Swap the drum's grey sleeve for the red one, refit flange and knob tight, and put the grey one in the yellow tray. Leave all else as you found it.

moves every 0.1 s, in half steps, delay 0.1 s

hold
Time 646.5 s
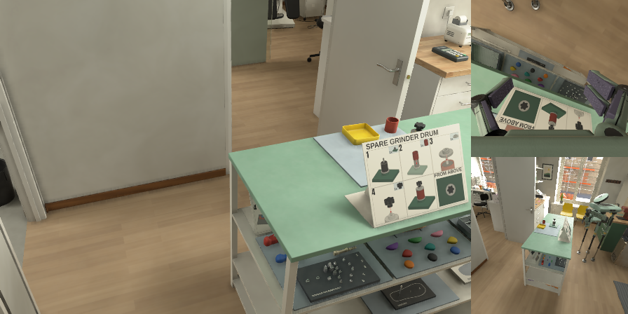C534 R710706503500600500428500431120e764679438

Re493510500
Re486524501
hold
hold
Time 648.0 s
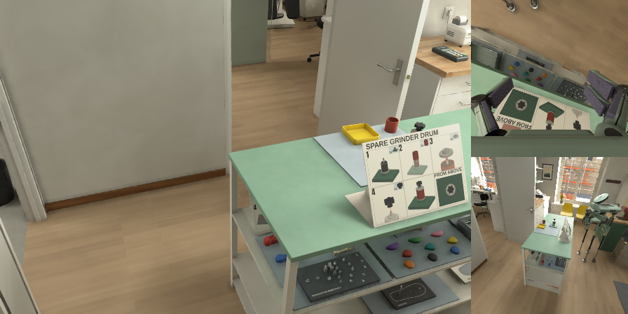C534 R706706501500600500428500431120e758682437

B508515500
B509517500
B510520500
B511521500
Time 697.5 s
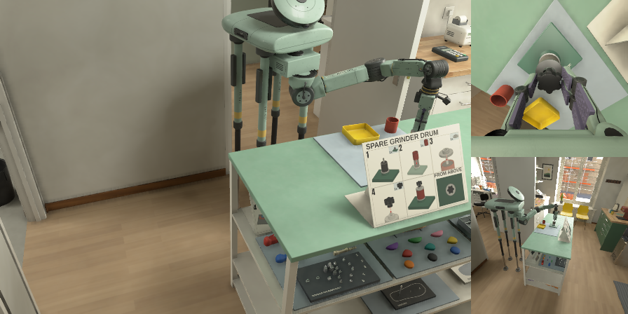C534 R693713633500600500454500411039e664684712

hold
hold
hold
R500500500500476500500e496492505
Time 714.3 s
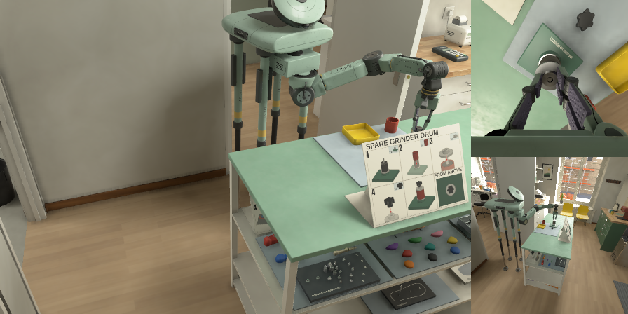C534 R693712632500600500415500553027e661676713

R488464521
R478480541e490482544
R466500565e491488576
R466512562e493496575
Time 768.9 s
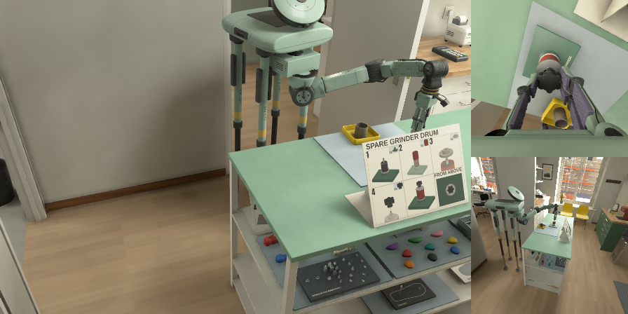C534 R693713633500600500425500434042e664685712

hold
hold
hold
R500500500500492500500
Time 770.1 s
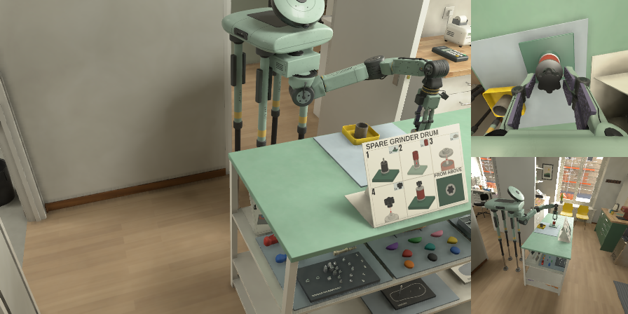C534 R693713633500600500535500406051e662680713

R500500500500386500500
R500500500500386500500e491478502
R500500500500386500500
R500498500500388500500e488476501
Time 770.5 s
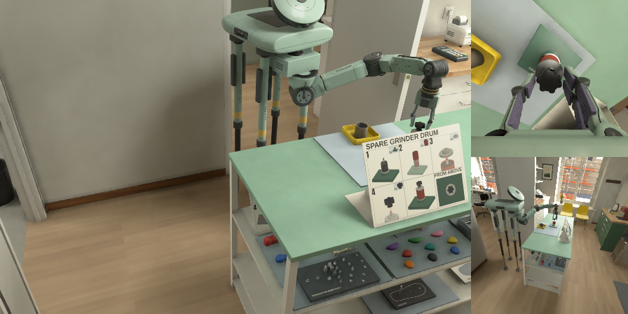C534 R693713633500600500592500461051e661676713

R500500500500388500500
R500500500500388500500e497494500
R500500500500386500500
R500500500500388500500
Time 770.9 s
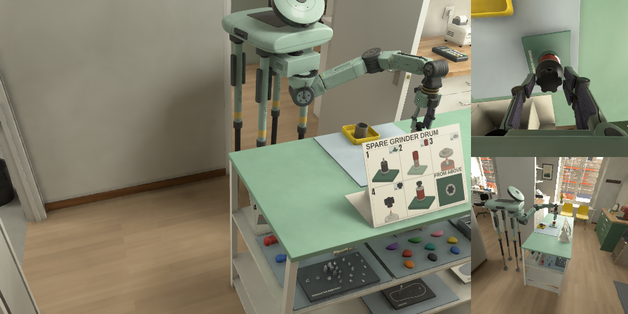C534 R693713633500600500587500549051e660673713

R500498500500388500500e500500500
R500500500500390500500
R500502500500388500500
R500500500500388500500e503504500
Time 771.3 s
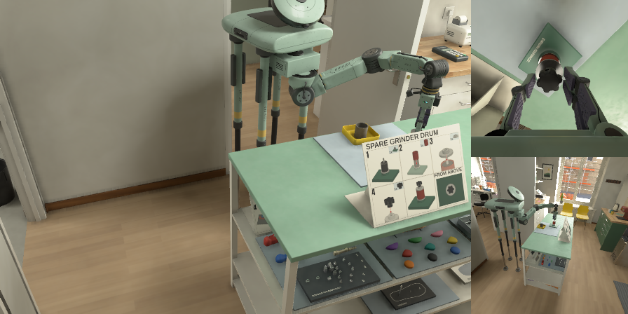C534 R693713633500600500526500597051e659673713

R500500500500388500500
R500500500500388500500e503504500
R500500500500388500500
R500500500500388500500
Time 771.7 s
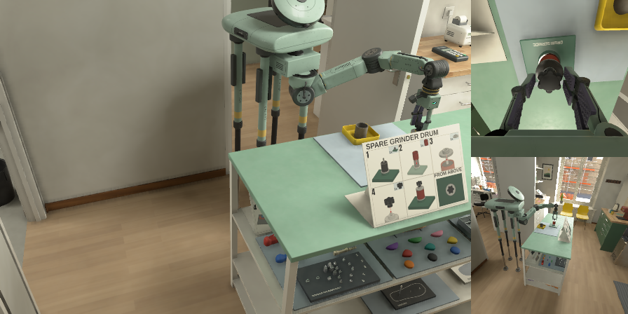C534 R693713633500600500457500590051e660673713

R500500500500386500500e500504500
R500500500500396500500
R500500500500430500500
hold
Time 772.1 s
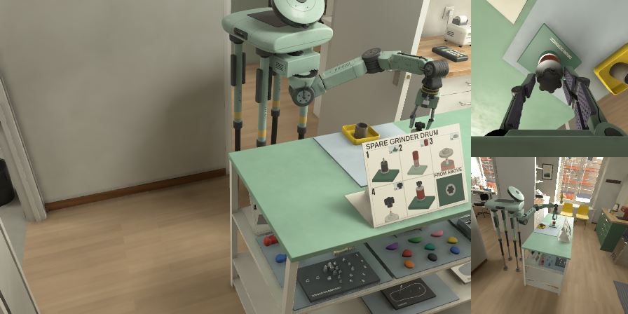C534 R693713633499600500407499536051e659673713

hold
R500502500500500500476
hold
hold
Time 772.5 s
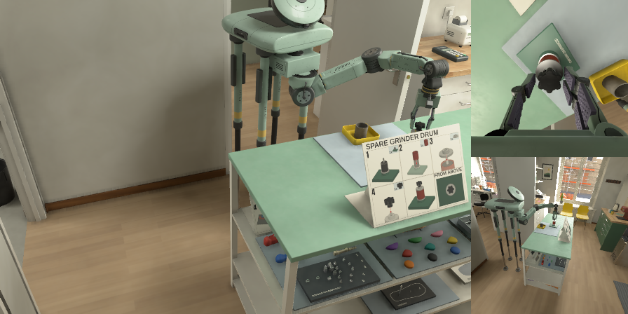C534 R693713633500600500405500531049e659673714

hold
hold
hold
hold
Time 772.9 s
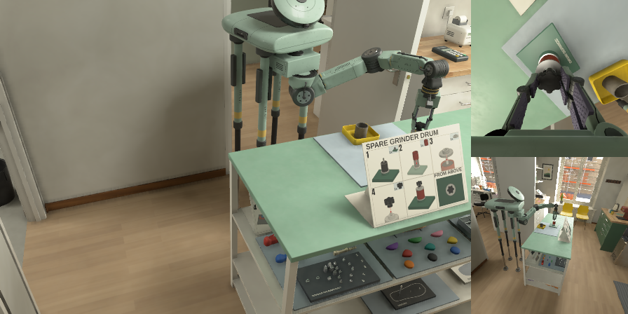C534 R693713633500600500405500531038e659673714

hold
R500500500500508500500
R500500500500546500500
R500500500500586500500
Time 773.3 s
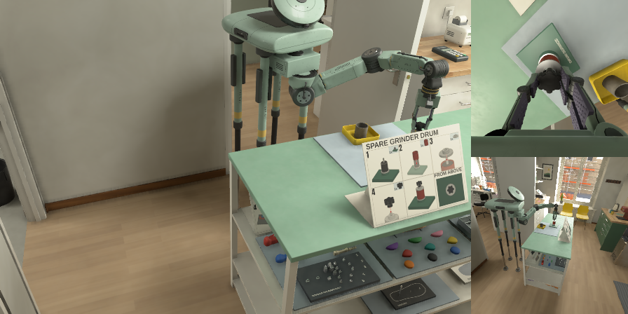C534 R693713633500600500410500543038e660674713

R500500500500608500500e510520497
R500500500500610500500
R500500500500612500500e509518498
R500500500500614500500
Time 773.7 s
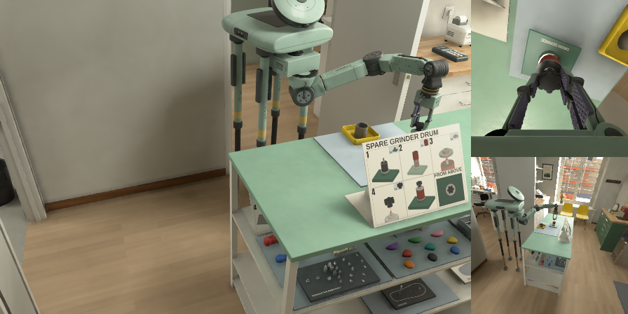C534 R693713633500600500467500594038e662678713

R500500500500612500500e506516498
R502500499500612500500
R502500499498612501500e505514496
R502500499498614501500
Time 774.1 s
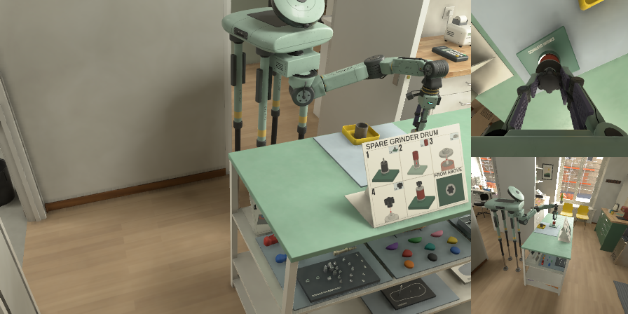C534 R693713633500600500544500590038e663682712

R500500500500614500500
R500500500498614501500e505514496
R502500499498612501500e497490502
R502500499500612500500e495488504
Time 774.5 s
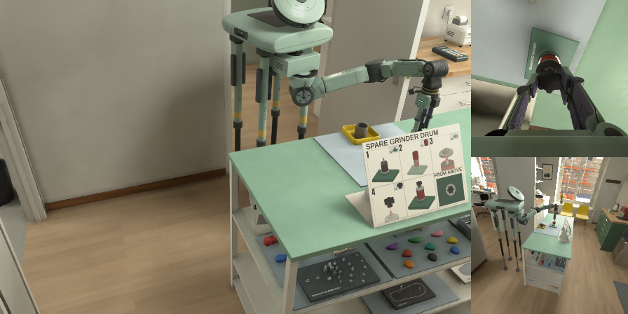C534 R693713633500600500595500530038e664683712

R502500499500614500500
R502500499500614500500e505512496
R500500500500612500500e500496500
R500500500500612500500e497488500
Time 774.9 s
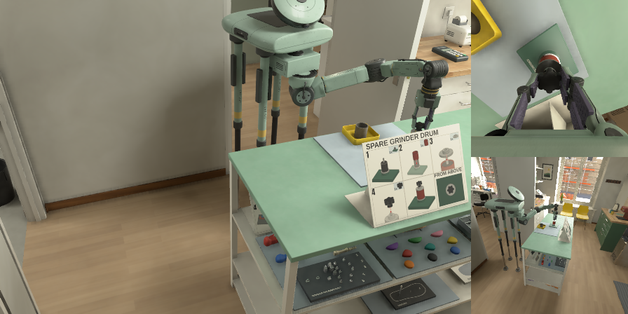C534 R693713633500600500592500461038e664684712

R500500500501612502500e499498498
R502500499501612502500
R500500500500614500500e500498497
R500500500500614500500e496488501
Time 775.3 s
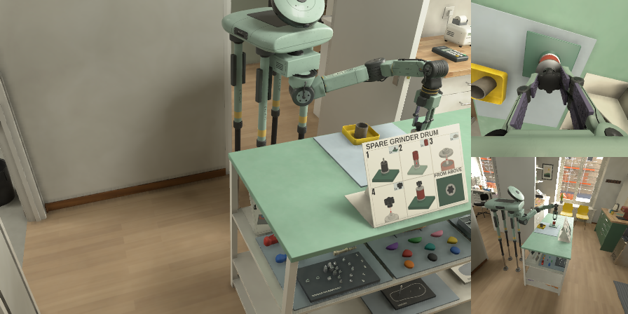C534 R693713633500600500526500403038e664684712

R500500500501612502500e497494500
R500500500500612500500
R500500500500614500500e505512494
R500500500500604500500
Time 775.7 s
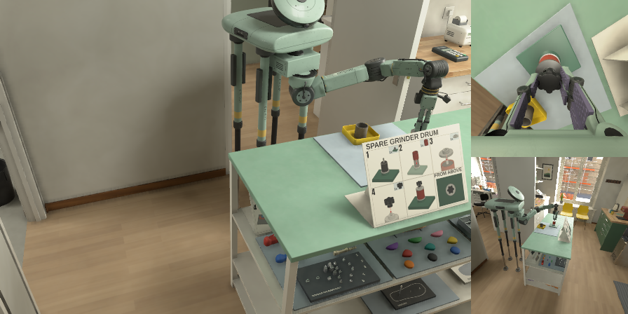C534 R693713633500600500448500415038e664685712

R500500500500568500500
hold
hold
hold
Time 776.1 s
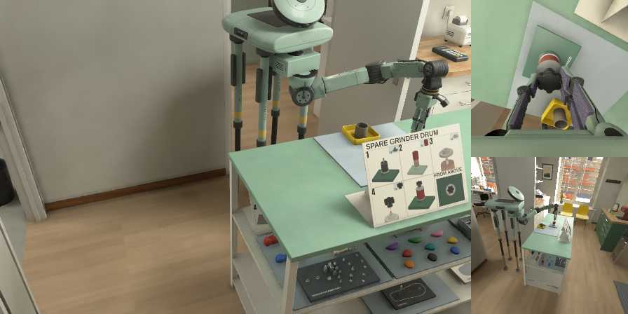C534 R693713633500600500425500434038e665686711

R500500500500500500513
hold
hold
hold
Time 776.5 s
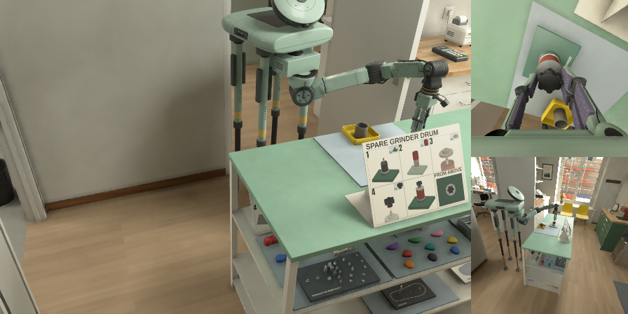C534 R693713633500600500425500434051e665686711

hold
hold
R500500500500476500500e499492498
R500500500500434500500
R501500502500400500500e495484504
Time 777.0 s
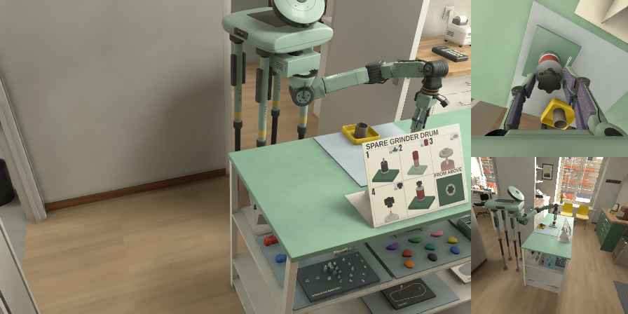C534 R693713633500600500434500425051e665685712

R501500502500390500500
R500498500500386500500e494482502
R500500500500388500500
R500500500500390500500e494482502
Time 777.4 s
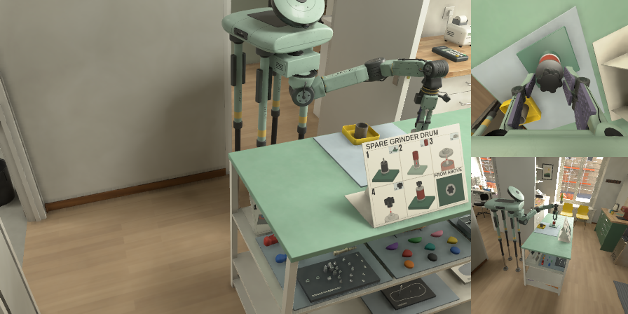C534 R693713633500600500515500401051e663682712

R500500500500386500500
R500500500500386500500e492480503
R499500498500388500500
R500500500500386500500e491478502
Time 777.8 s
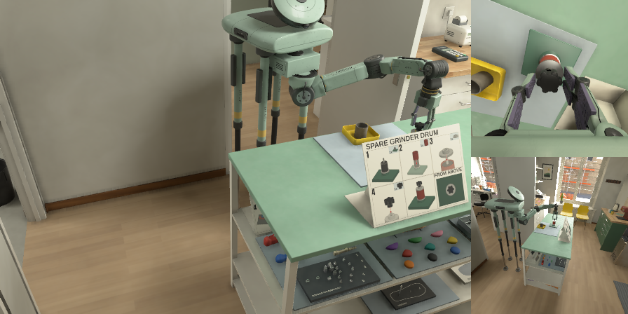C534 R693713633500600500576500435051e662679713

R500500500500388500500
R501498502500388500500e491478502
R500500500500388500500
R500500500500386500500e490478503
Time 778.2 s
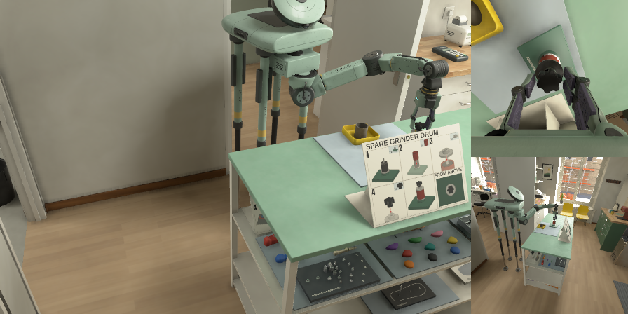C534 R693713633500600501600500509051e660675713

R500502500500386500500e498496501
R500498500500388500500
R500500500500390500500
R500498500500388500500e500502500
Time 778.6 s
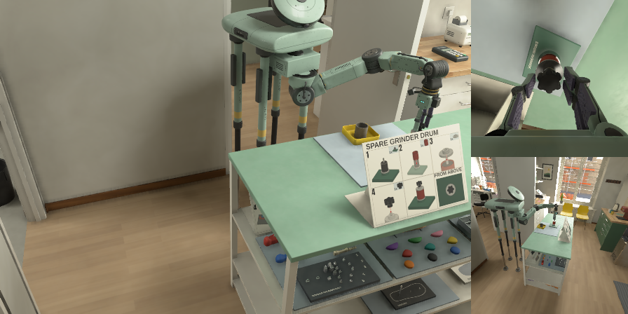C534 R693713633500600500553500584051e659673713

R500500500500388500500
R500502500500388500500e503506500
R500500500500386500500
R500500500500388500500
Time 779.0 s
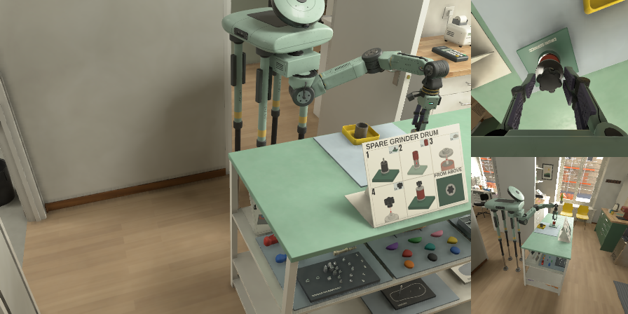C534 R693713633500600500476500597051e660674714

R500500500500388500500e500498500
R500500500500388500500
R500500500500386500500
R500498500500412500500
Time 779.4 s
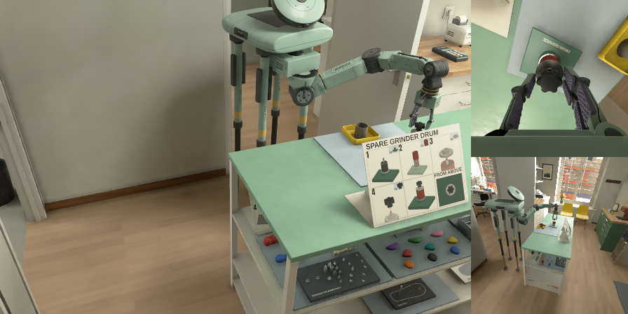C534 R693713633499600500419500559051e659672714

R500500500500452500500
hold
hold
R500500500500502500476
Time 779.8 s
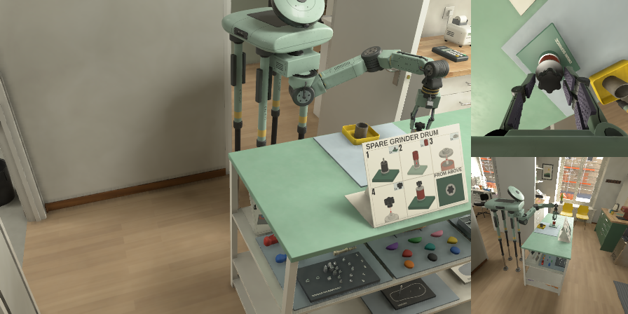C534 R693713633499600500405499531051e659672714

hold
hold
hold
hold
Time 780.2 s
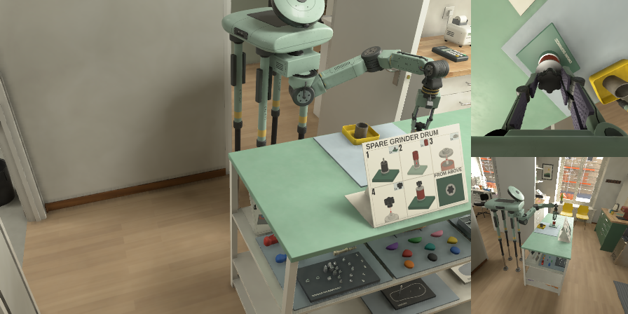C534 R693713633499600500405499532039e659672714

hold
hold
hold
R500500500500524500500
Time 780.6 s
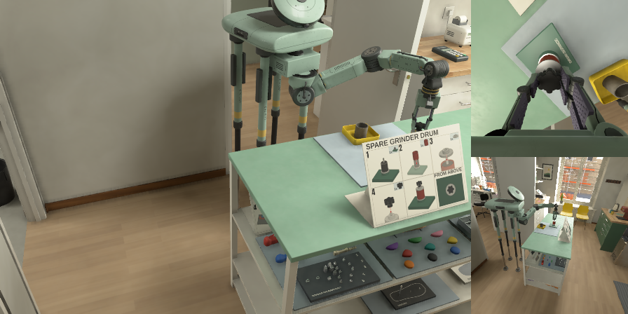C534 R693713633499600500405499532038e659672714

R500500500500568500500
R500500500499602498500e509518498
R500500500499612498500
R500500500500614500500e509518498
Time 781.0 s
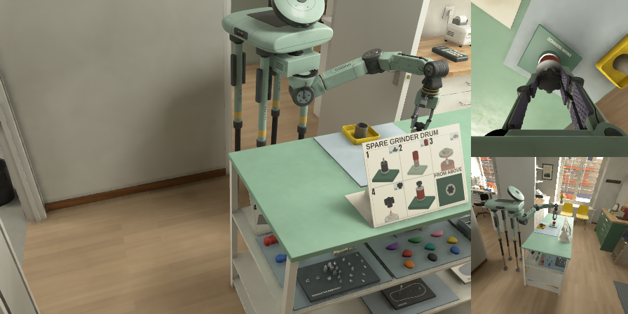C534 R693713633499600500433499574038e661676713

R500500500500618500500
R500500500498616501500e509518498
R500500500498616501500
R500500500498618501500e506518498
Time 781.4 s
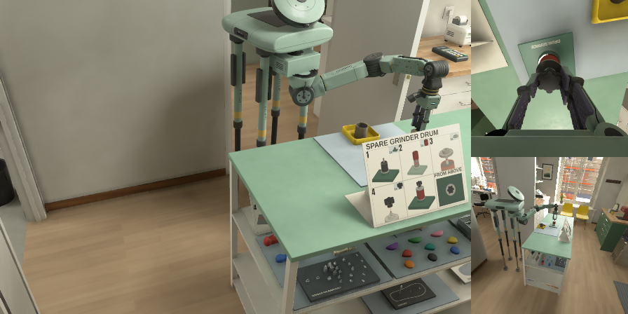C534 R693713633500600501509499600038e662679713

R500500500498618501500
R500500500498618501500e506516498
R500500500498616501500
R500500500498616501500e506514495
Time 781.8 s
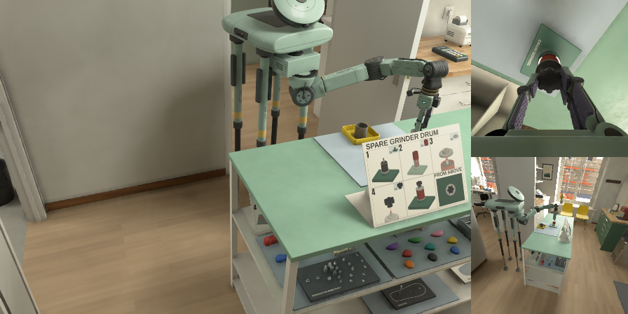C534 R693713633500600501580499560038e664683712

R500500500498614501500e502504499
R500500500498616501500e498492501
R500500500500614503500e498496501
R500500500500616503500
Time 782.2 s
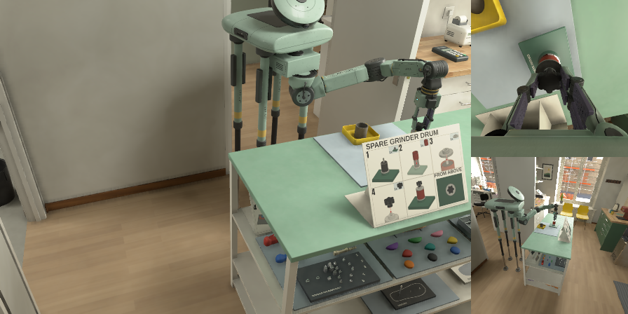C534 R693713633501600500596500472038e664683712

R500500500500616503500e504512495
R500500500501618502500e497494500
R500500500501616502500e497490500
R500500500501616502500
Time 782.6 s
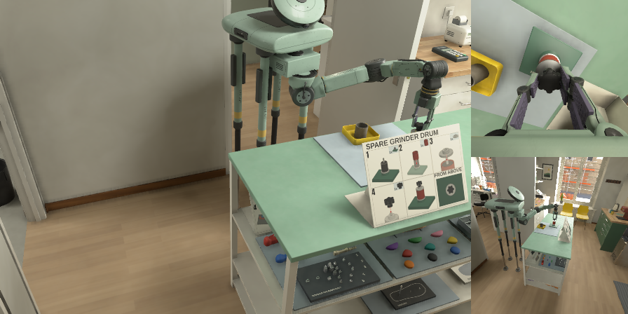C534 R693713633500600500545499410038e664683713

R502500499501616502500e502510493
R502500499501610502500e496492498
R502500499501596502500e494486499
R500500500501580502500
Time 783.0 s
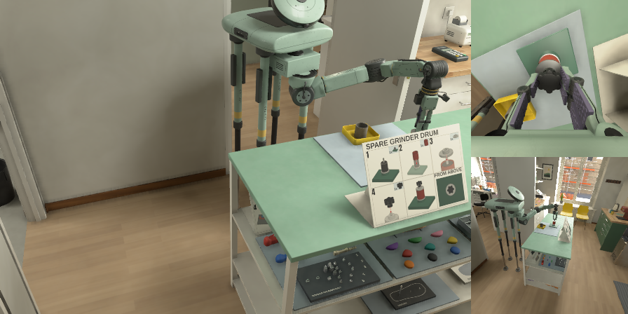C534 R693713633500600499470499405038e664683713

R500500500501564502500
R500500500503554500500
R502500499502544499500e499500496
R502500499502532499500
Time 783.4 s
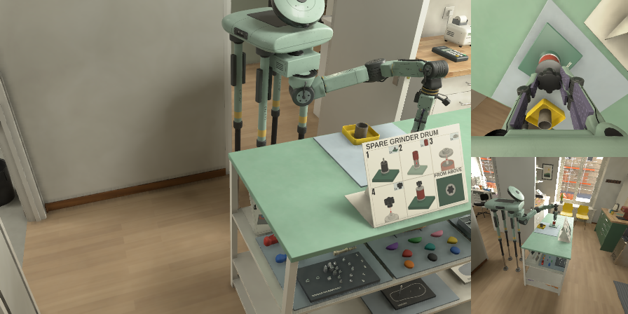C534 R693714633500600499439499421038e664685712

hold
hold
hold
R500500500502502499513
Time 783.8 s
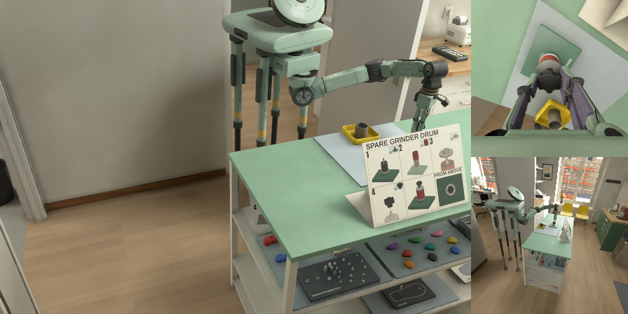C534 R693714633500600499432499427038e664684712

hold
hold
hold
hold
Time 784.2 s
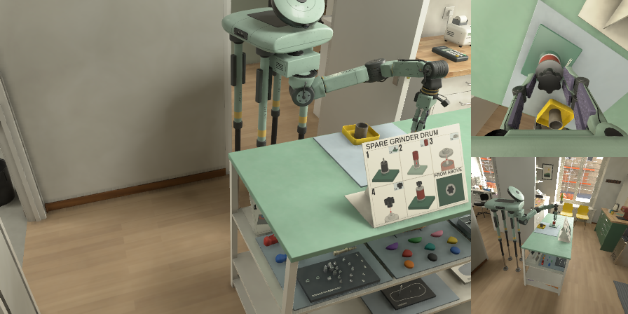C534 R693713633500600500431500427051e664684712

hold
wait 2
R500470500500500500534
R498444501
R486434511
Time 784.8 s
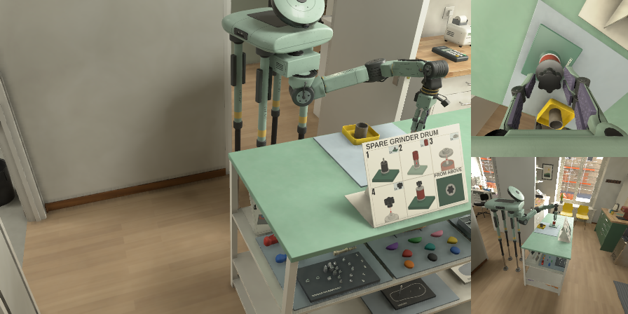C534 R693708633500600500431500427059e663682710

R469446523e489470518
R450462537e492478543
R434474549e494486559
R424484556e496494568
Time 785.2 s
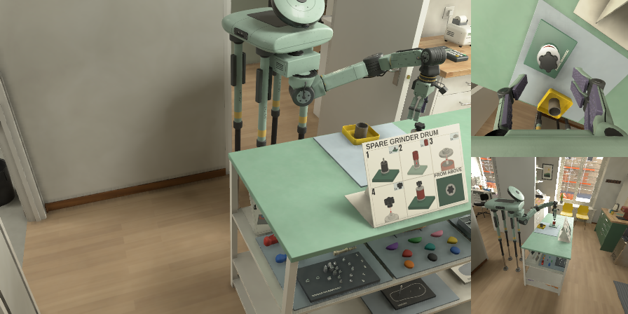C534 R684699639501600500431501427085e661677718

R426492555e493496565
R440496544e494500549
R457500532e496502535
R477500517e497500517
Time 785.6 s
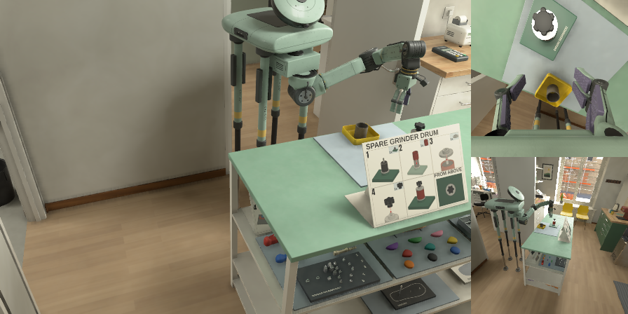C534 R671698649501600500431501427085e660677729

hold
hold
hold
hold
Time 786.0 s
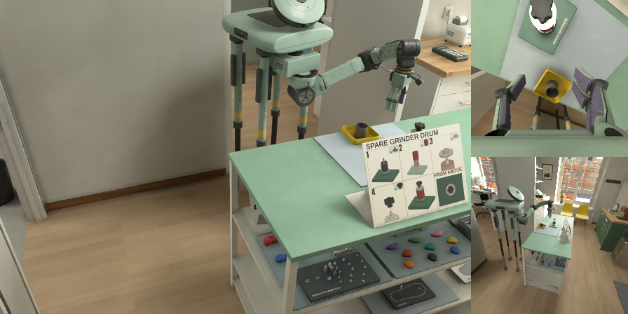C534 R670698649500600500431500427085e660677730

hold
hold
hold
hold
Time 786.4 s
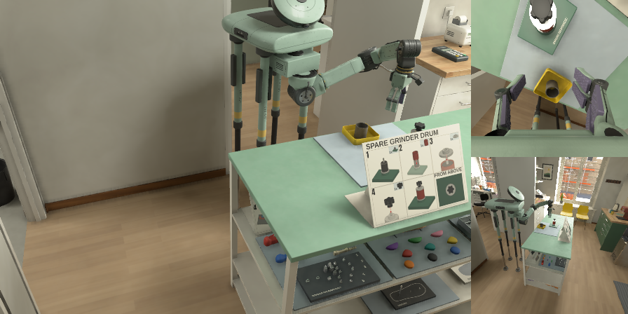C534 R670698649500600500431500427085e660677730

hold
hold
hold
hold
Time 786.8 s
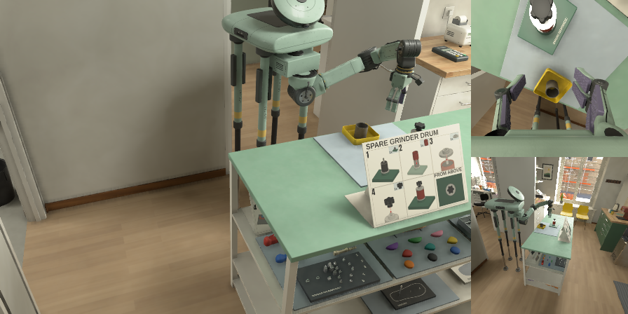C534 R670698649500600500431500427085e660677730

done
